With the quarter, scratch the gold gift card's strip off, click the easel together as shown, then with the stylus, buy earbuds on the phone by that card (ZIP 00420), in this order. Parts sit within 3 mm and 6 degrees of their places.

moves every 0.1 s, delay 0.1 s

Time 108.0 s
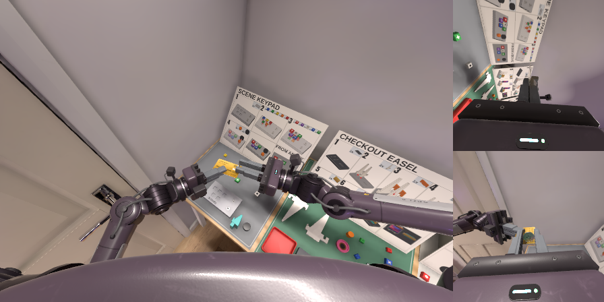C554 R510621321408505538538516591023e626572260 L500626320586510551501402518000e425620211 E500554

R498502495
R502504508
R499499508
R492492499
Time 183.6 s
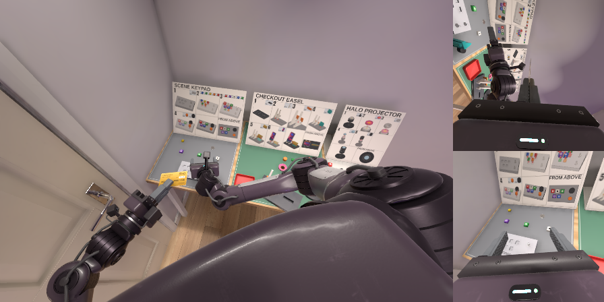C554 R473674360482555582598510515090e561610305 L459626308552509585492402515000e444620177 E472554

R486514500488500502500e495501500
R489514498487501501500e494501500
R492514496487502501500e493501500
R494514495486503500500e492501500
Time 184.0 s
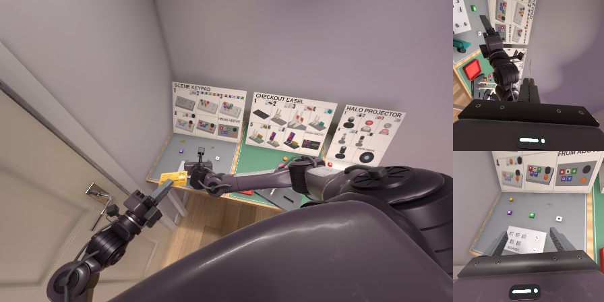C554 R466681360481568571598516511090e558610305 L459626308552509585492402515000e444620177 E472554

R498513494486503500500e492501500
R501511492486504499500e493501500
R504511490486504499500e492501499
R506509489486504498500e492501499
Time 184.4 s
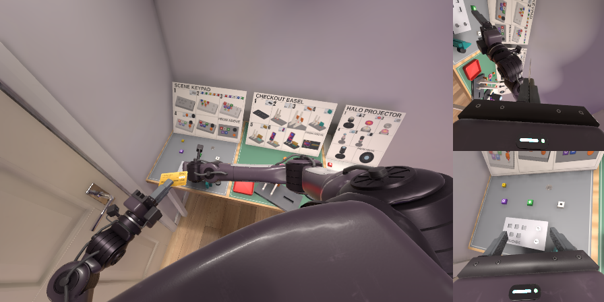C554 R465687358485581556599517502090e555610305 L459626308552509585492402515000e444620177 E472554

R508507487486505498500e492501500
R510505487487505498500e492501500
R512503487488505497500e492500500
R513502486489504497500e492500500
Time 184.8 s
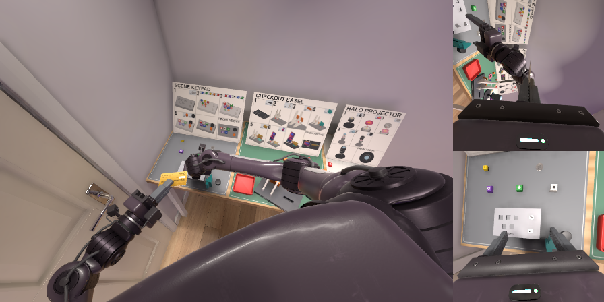C554 R468690353491591540599514492090e553611305 L459626308552509585492402515000e444620177 E472554

R512500487490504497500e492500500
R513499488491504497500e492500500
R512498489492503497500e493500501
R511498489492503497500e493500501
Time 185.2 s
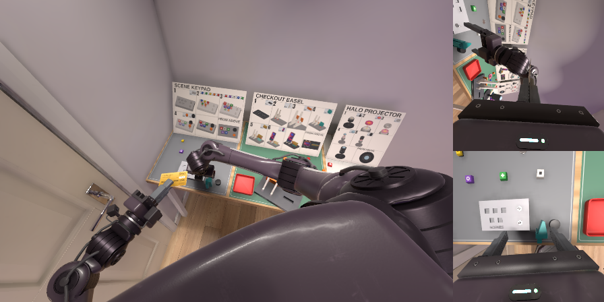C554 R474691348497597526598507484090e551611305 L459626308552509585492402515000e444620177 E472554

R510498491494503497500e493500501
R509498493495502498500e495499501
R507498494496501498500
R505498495497501499500
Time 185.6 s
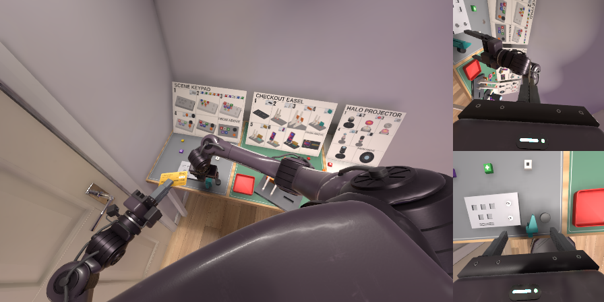C554 R478690344502599516598502480090e549611305 L459626308552509585492402515000e444620177 E472554

hold
hold
R501499499
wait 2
R501499499500500500460
R501499499500500500460
R500499499500500500460
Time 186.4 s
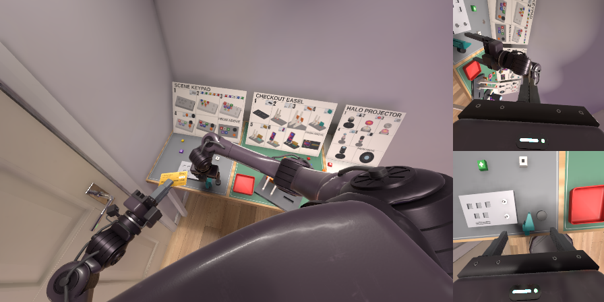C554 R479690343503599514598500479090e549611305 L459626308552509585492402515000e444620177 E472554

hold
hold
R501499499500500500465
hold
hold
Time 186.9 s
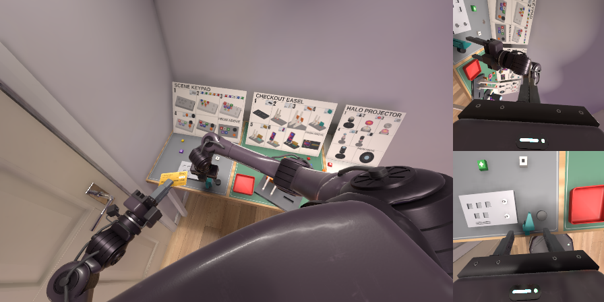C554 R479690343503599513598500479054e549611305 L459626308552509585492402515000e444620177 E472554

hold
hold
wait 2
R501509501
R501518502501500499500
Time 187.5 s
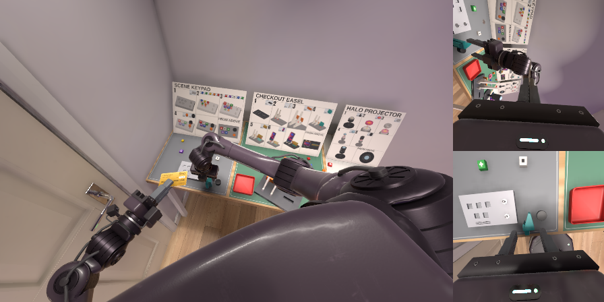C554 R479690343503599513598500479048e549611305 L459626308552509585492402515000e444620177 E472554

R501519501
R500517500
R500517499
R501515499
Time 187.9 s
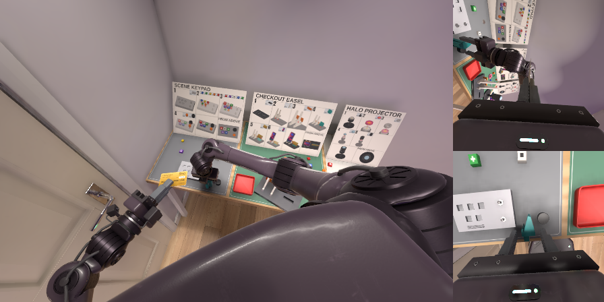C554 R479698344504599514598499479048e547611305 L459626308552509585492402515000e444620177 E472554

R501508499
hold
hold
R501499499500500501460
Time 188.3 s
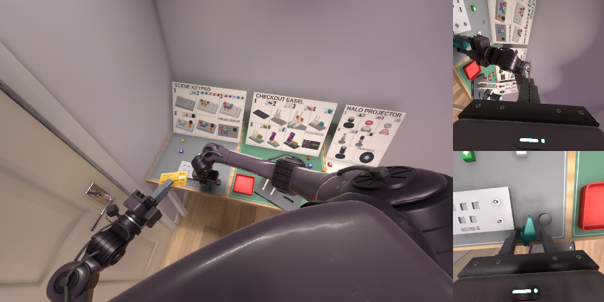C554 R479703344504599514598499479048e547611305 L459626308552509585492402515000e444620177 E472554

R501500499500500501460
R501500499500500500460
R500499499
hold
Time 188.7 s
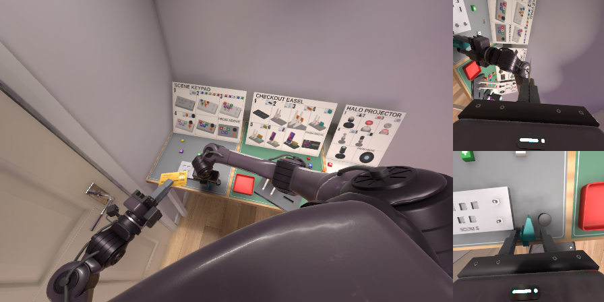C554 R479703344503599514598500479046e547611305 L459626308552509585492402515000e444620177 E472554

R501499499500500500461
R501499499
hold
hold
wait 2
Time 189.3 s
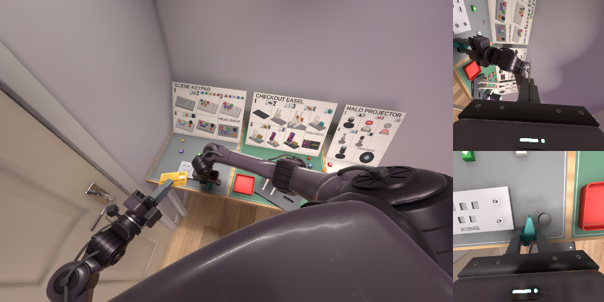C554 R479703344503599514598500479028e547611305 L459626308552509585492402515000e444620177 E472554

hold
R501487500500501500500
R502475502500504500500
R507475506499512500500
R511480510499520501500
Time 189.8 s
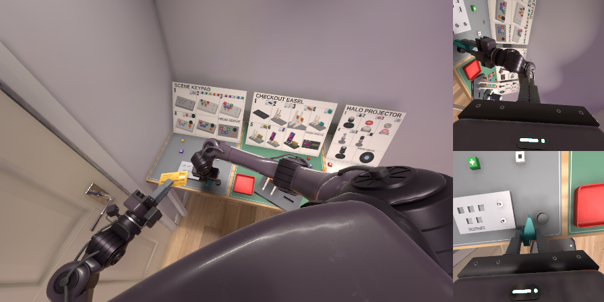C554 R480696345504599514596500474028e548611305 L459626308552509585492402515000e444620177 E472554

R513486514499525501500
R514492515499528500500
R515496515499530500500
R515498515499530500500
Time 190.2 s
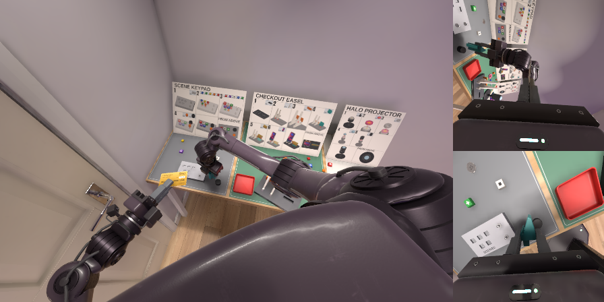C554 R486691351507599510579500438028e547612304 L459626308552509585492402515000e444620177 E472554

R514501515500530500500
R515504516501530499500
R515508515501529499500
R514511515501528499500
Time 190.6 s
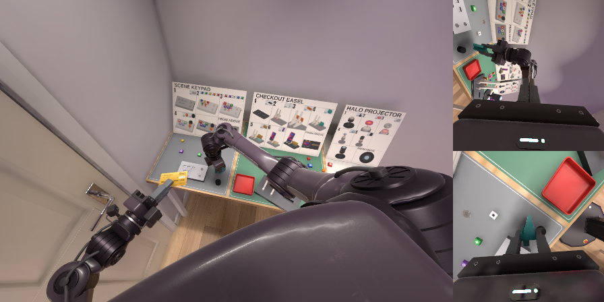C554 R492692359511599505542499409028e545611304 L459626308552509585492402515000e444620177 E472554

R512515512501523499500
R508517509501515499500
R505516504501508499500
R502512501501503500519
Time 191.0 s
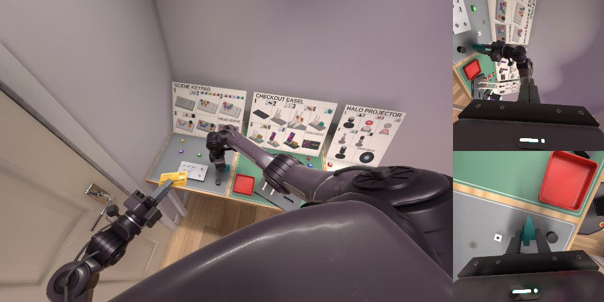C554 R496700364514599501513499401028e542610306 L459626308552509585492402515000e444620177 E472554

hold
R500500498
hold
hold
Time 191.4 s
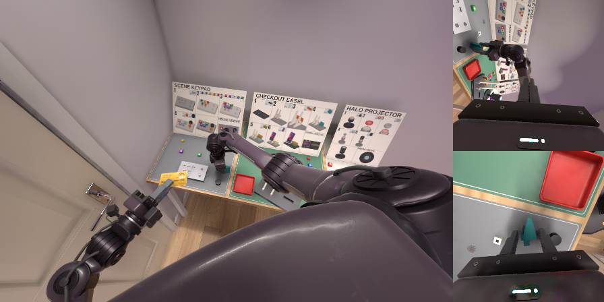C554 R497702364514599502511500401044e541609306 L459626308552509585492402515000e444620177 E472554

hold
R501500499500500501500
R501500499499500509500
R501499499498500518500
R503499499498500521500
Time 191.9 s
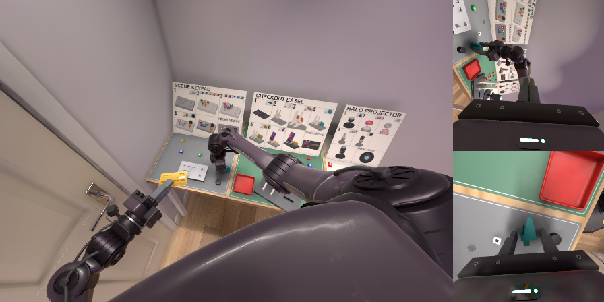C554 R497703364511599501512500401047e543610305 L459626308552509585492402515000e444620177 E472554

R503499499498500522500
R502500499498500522500
R501502500497500521500
R501504499497500521500
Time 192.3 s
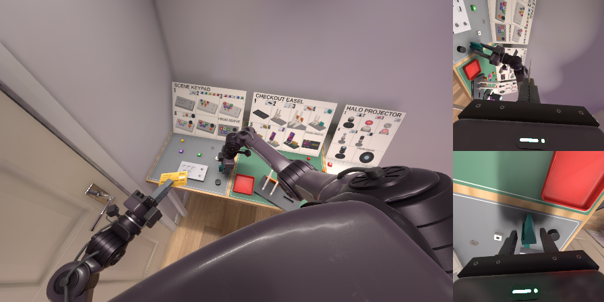C554 R497703364476597498511500401047e552613302 L459626308552509585492402515000e443620177 E472554

R501502500498500520500
R501501499499500513500
hold
hold
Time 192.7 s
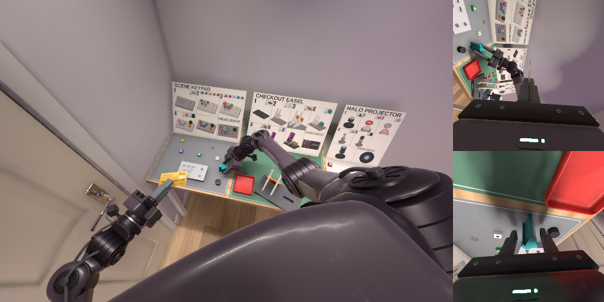C554 R498704364451587494512500401047e554611304 L459626308552509585492402515000e443620177 E472554

R500499498
hold
hold
hold
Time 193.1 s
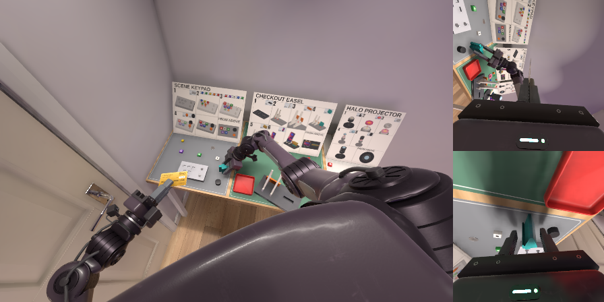C554 R498704364450587494512500401047e554611304 L459626308552509585492402515000e444620177 E472554

R500500498
R500501497500501500460
R500501497500501500460
R499500498501500500460
R500499499501500500460
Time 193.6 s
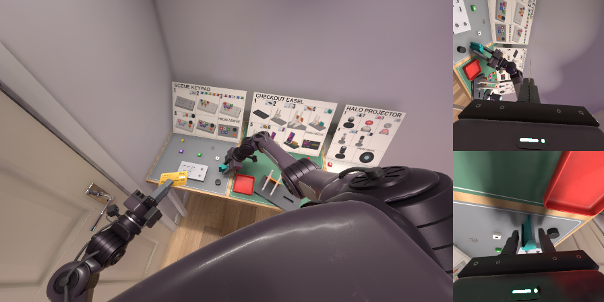C554 R498705364450587495511500401034e554612304 L459626308552509585492402515000e444620177 E472554

R500499499500500500500
hold
hold
hold
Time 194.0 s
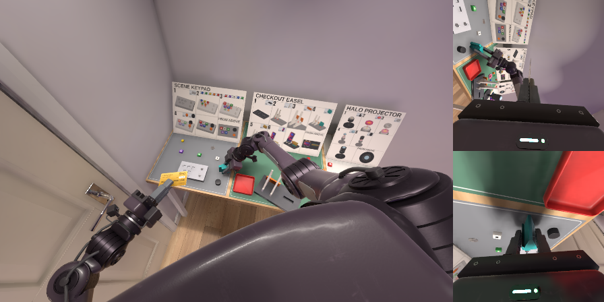C554 R497705364450587495511500401028e554612304 L459626308552509585492402515000e444620177 E472554

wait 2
R501485495501499500500
R502472490503497501500
R506470480508492502500
R510473467512487503500e533514461
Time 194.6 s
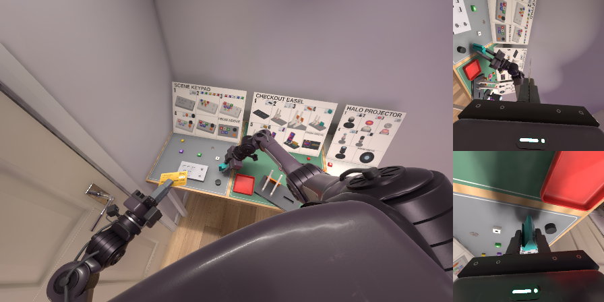C554 R498699362450587496513503401028e560614299 L459626308552509585492402515000e444620177 E472554

R515476460516483504500e539510454
R520479458519479504500e544501453
R524482460522477504500
R528485464523477504500
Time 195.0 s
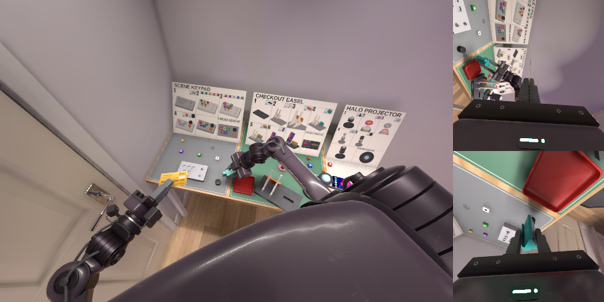C554 R504689347447584503536526410028e577618280 L459626308552509585492402515000e443620177 E472554

R530488467524477503500
R531490470525478502500
R532492473526478501500e533474461
R534494476526479500500
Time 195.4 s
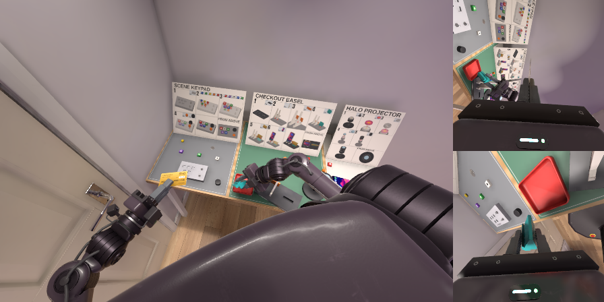C554 R517683332440579513560555443028e597609261 L459626309552509585492402515000e443620178 E472554

R535496478526480499500
R535498480526480498500
R535499483527481497500
R535500485527481496500
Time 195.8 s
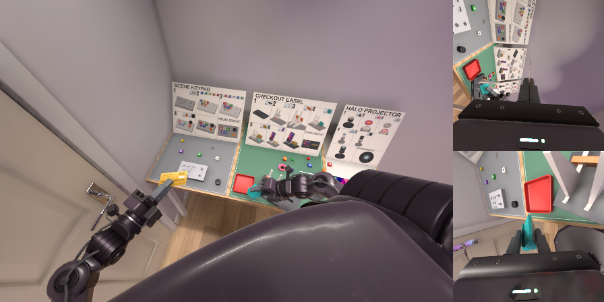C554 R533682323435572524572568490028e608596248 L459626309552509585492402515000e443620178 E472554

R536502488527482495500
R537504491528483495500
R537506493528483494500
R537508496528484493500
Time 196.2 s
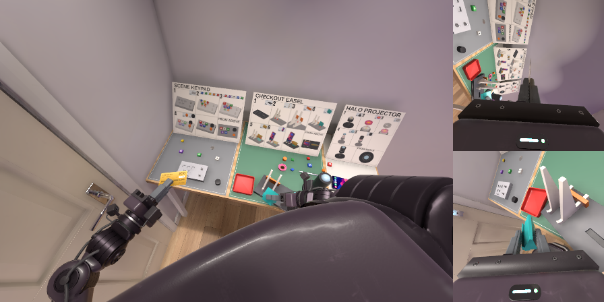C554 R549682318431564534573557538028e614585242 L459626309552509585492402515000e443620178 E472554

R537511502528485492500
R537514508528485492500
R533518514526487492500
R529521519522490492500
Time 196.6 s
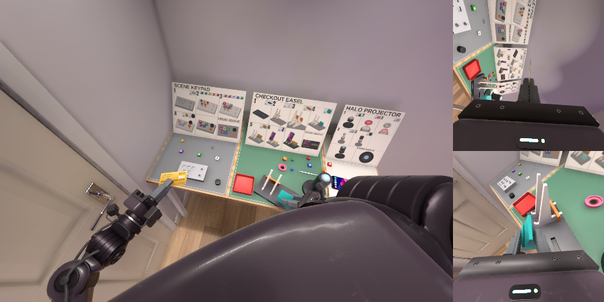C554 R566688319429555543564525573028e615583246 L459626309552509585492402515000e443620178 E472554

R519522515515493494500
R509520508508496496500
R503512503
hold
